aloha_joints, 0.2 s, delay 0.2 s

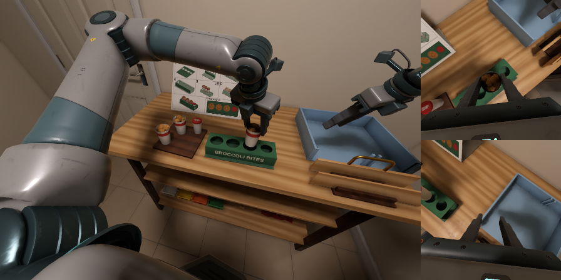R joints 100 45 -81 100 -88 80 17, 684 -192 157, 33 27 -90, 64 -77 0, 50. L joints 114 31 -96 122 -93 76 73, 566 58 141, 39 -14 -91, -35 -94 -1, 57. Torso joints 628. Camera 131 33 459, 66 31 -68, 42 -91 0
[1.995, 0.540, -1.681, 2.129, -1.623, 1.335, 1.268, 0.44, 1.745, 0.778, -1.414, 1.750, -1.530, 1.399, 0.304, 0.39, 0.628]

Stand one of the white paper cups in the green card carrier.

[1.989, 0.537, -1.684, 2.135, -1.638, 1.331, 1.286, 0.41, 1.744, 0.778, -1.414, 1.750, -1.530, 1.399, 0.304, 0.39, 0.628]
